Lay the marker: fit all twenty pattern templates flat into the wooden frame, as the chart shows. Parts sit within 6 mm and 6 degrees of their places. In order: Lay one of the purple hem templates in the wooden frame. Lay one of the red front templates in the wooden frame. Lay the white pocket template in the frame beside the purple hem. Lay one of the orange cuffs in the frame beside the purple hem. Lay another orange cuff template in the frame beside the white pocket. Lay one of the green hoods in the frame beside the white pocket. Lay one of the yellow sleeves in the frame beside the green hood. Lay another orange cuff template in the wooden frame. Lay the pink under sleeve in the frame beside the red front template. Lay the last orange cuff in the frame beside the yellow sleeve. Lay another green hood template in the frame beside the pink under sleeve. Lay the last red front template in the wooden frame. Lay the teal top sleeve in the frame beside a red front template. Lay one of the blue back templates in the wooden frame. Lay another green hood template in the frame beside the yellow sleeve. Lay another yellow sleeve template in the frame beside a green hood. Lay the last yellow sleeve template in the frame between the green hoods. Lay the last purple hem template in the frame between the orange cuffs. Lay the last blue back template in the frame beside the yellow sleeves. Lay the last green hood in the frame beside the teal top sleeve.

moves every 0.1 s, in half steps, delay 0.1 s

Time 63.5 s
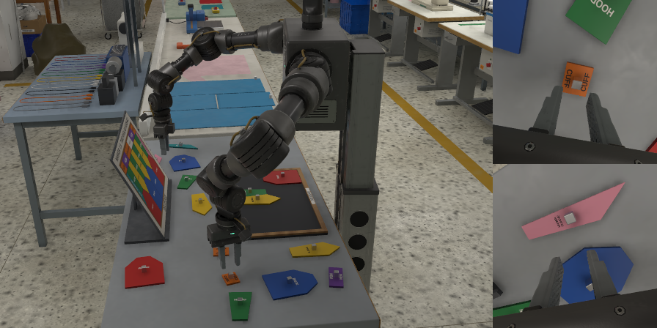C525 R410728765501600500508500600031e459624778 L485730570500600500406500466031e506622526

R450516511501480502500
R476510506501490502500
L501498502
hold
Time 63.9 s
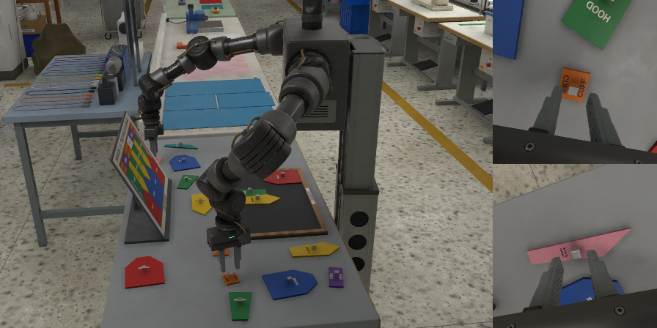C525 R403730767500600500498500600031e457628770 L485730569500600500406500466031e506622525

R501502502
hold
hold
R501510497 L500510500
R502520499 L501520502
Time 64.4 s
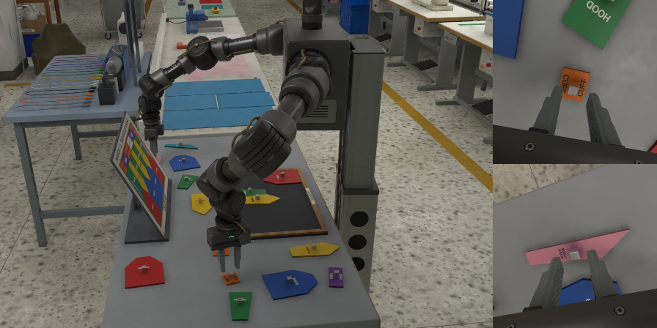C525 R403731767500600500498500600031e457628770 L485730569500600500406500466031e506622526

R502530499 L503530501
R500530500 L501530502
R501526497 L500526500
R500516500500500500469 L500518500500500500469
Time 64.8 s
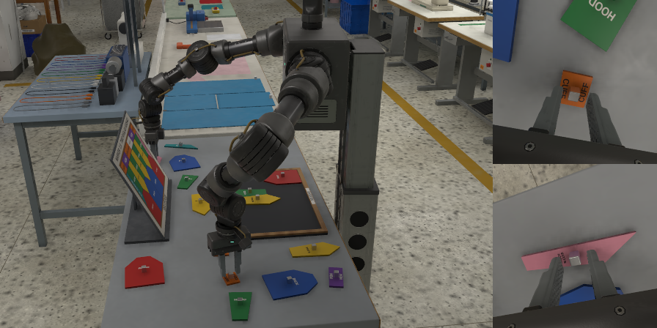C525 R404736766500600500498500600031e457633766 L485736569500600500406500466031e504625527

R500510500 L500510500
hold
L500502500
hold
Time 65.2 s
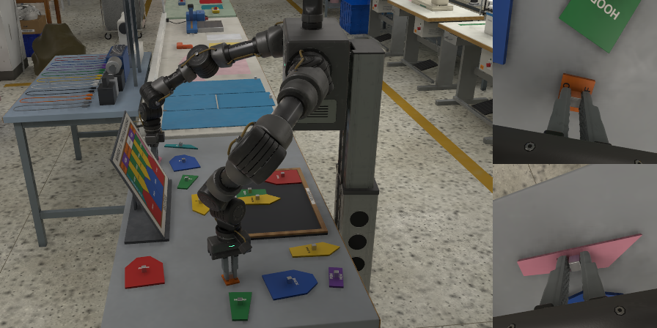C525 R404738766500600500498500600012e457635765 L485738569500600500406500466012e504626527

hold
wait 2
R500480500 L502482499
R502460499e503470531 L501460502
R515446495500508500500e508458556 L501446513500502500500
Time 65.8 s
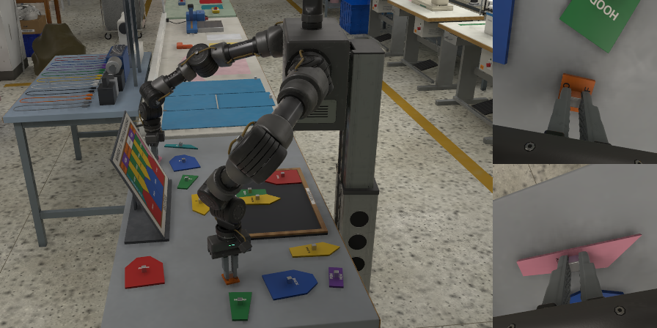C525 R403735766500600500498500600012e457632768 L485735569500600500406500466012e505624526

R539448489500516500500 L503448525500504500500
R568460476500530500500 L504460547500506500500
R593474467500540500500 L504474566500508500500e444502527
R614490457499548498500 L506488581500508500500
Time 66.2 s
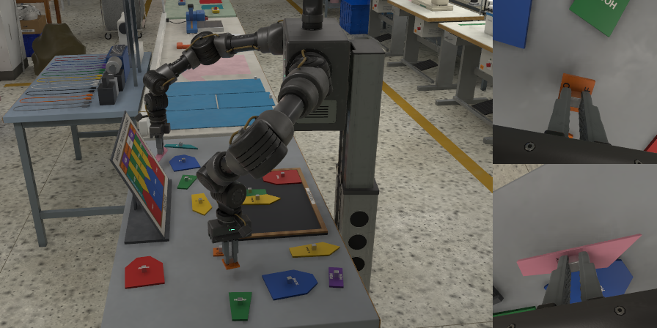C525 R415727762499600501516499599012e462625784 L485726577500600500405500470012e501622528

R622496454499552498500 L504496586500510500500
R627502451499556498500 L506500587499510498500
R628502453499556498500e529510540 L506500587499512498500
R630502452499556498500e521508528 L506500587500510500500
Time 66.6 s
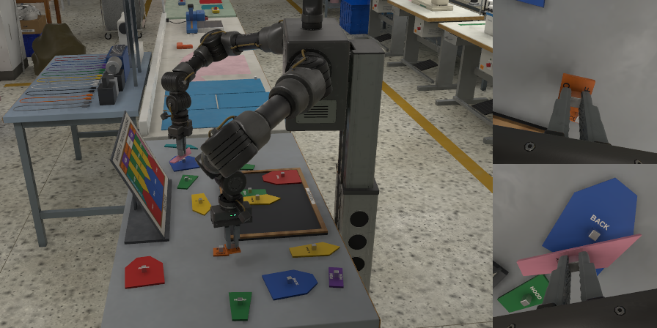C525 R438726753499600501550500587012e470627796 L486726594500600500403500476012e484627539

R632502451499556498500e516516517 L505500590500510500500
R632504451499556498500e511526506 L507500589500510500500
R628502453499556498500 L505500590500512500500
R630502452499556498500e493528479 L505500590500512500500
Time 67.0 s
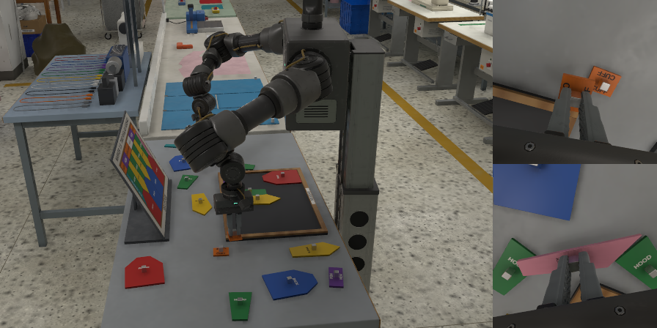C525 R463726744499600500578501562012e472631798 L488726611500600500401500483012e467632558

R629502450499556498500e479526459 L506500587500510500500
R627502451499556498500e463516438 L505504574500508500500
R624500453499556498500e457520414 L504512557502508499500
R609504459499548498500e455518402 L501528537
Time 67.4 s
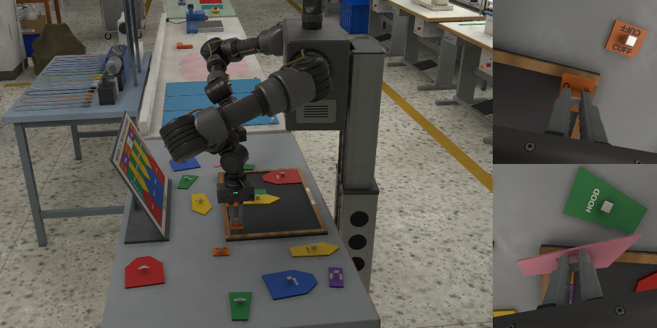C525 R488726735499600500596501530012e466635787 L488727626500600500401500489012e457636578

R588512467501538497500e463526405 L502540519
R556530479501526497500e487536438 L501532506500500500500
R532542488502516499500 L501514502
R512532497
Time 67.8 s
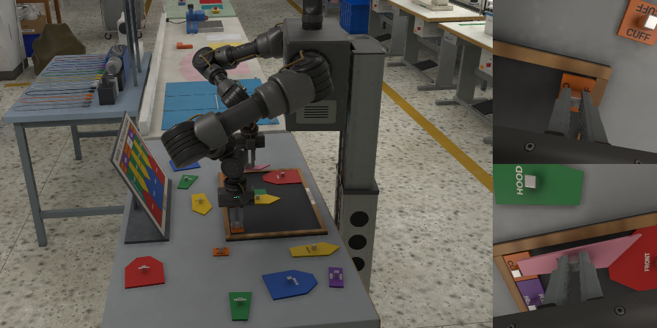C525 R501731730500600501599500510012e463642774 L489733628500600500400500490012e458641580

hold
R500502500
hold
hold
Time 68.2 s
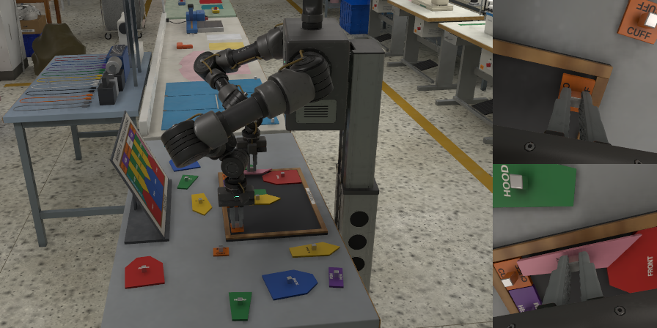C525 R501733730500600501600500510012e463644774 L489732628500600500400500491012e458641580

hold
R499502503 L499506503
R499506503497498499500 L499510503
R499510503 L498514501
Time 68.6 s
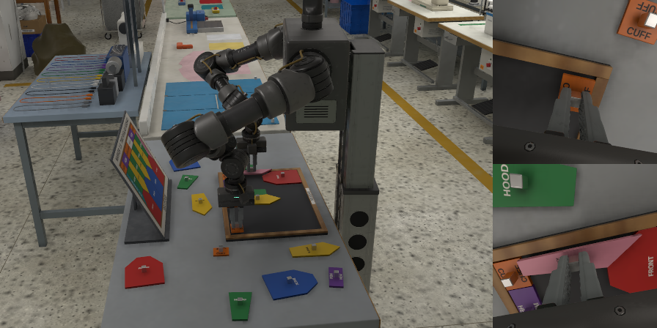C525 R501733730500600500600500510012e464644775 L488733629500600500400500491012e459642580

R501512502 L498512501
R500510500 L498512496
R500508500 L497508493
hold
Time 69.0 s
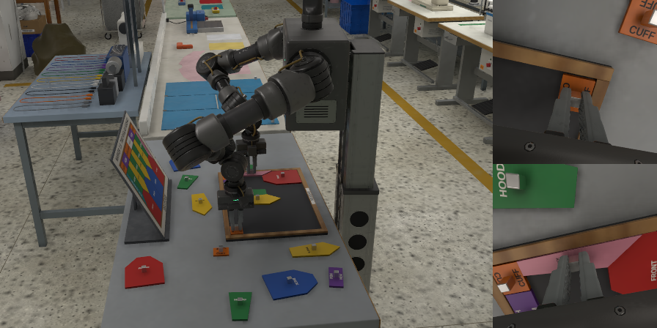C525 R501735730500600499599500510012e465646777 L488736628500600500400500490012e460643578

hold
L497500499
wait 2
R500500500500500500519 L497500499501500502519
hold
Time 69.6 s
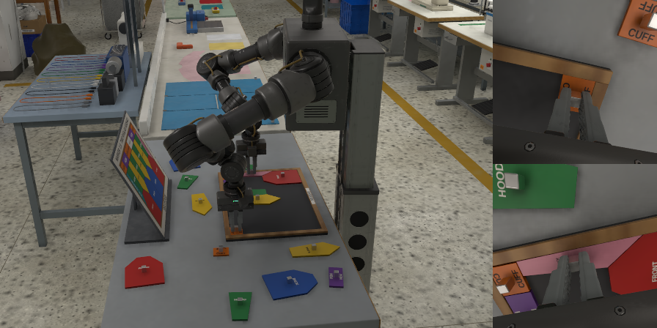C525 R501736730500600499599500510012e466646777 L488736628501600500400501490012e460643578

hold
hold
hold
hold
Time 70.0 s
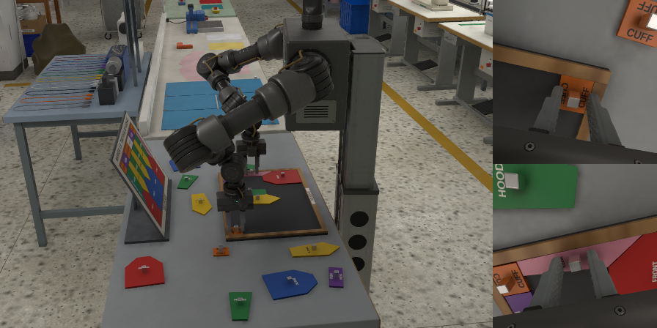C525 R501736730500600499599500510031e466646778 L487736628500600501400500490031e460643577

hold
hold
R500480500 L500480500
R499460503 L499462498e483464510
R493452514500506500500 L493454485500502500500e487454495
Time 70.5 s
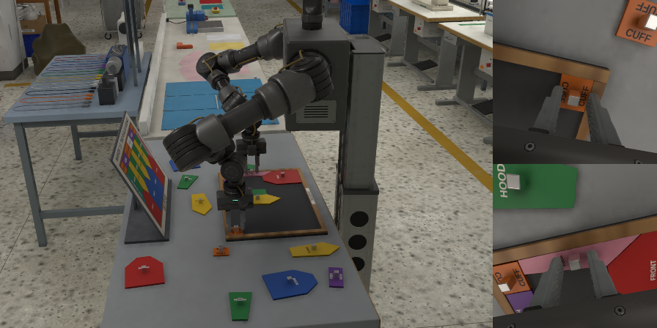C525 R501732731500600499599500510031e464643777 L487732628500600501400500490031e459640578

R485464531502514499500 L487462466e503458463
R471478557502524499500 L474476437498502501500
R461492575500532500500 L464492415500504500500
R459506584500534500500 L458506407500504500500
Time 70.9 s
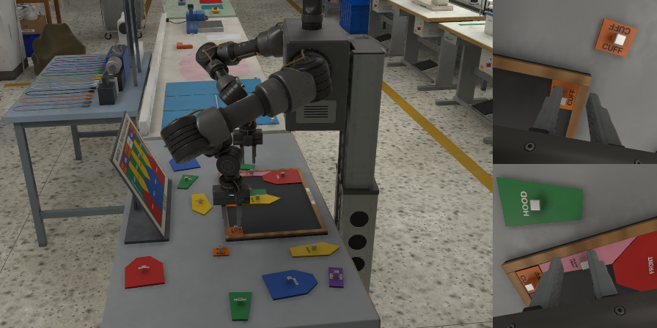C525 R496727740501600500600499496031e468635790 L483727617500600500400500492031e463633565

R463514578501532502500 L464512415500504500500
R471516562501524502500 L472516434500504500500
R478514543500518500500 L480516452
R488510521 L489510476
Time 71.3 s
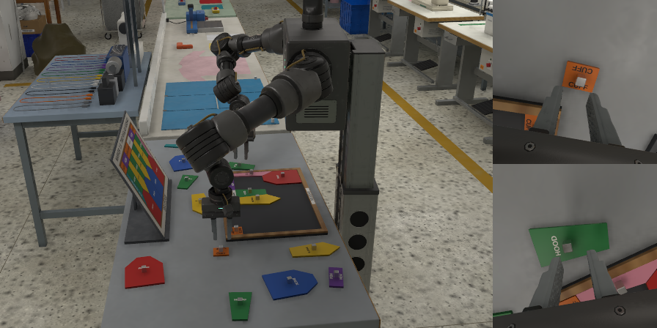C525 R490730752500600500598500479031e480632807 L477730604500600500400500495031e474630550

R495504509500504500500 L494504492
hold
L500500500
R500500500
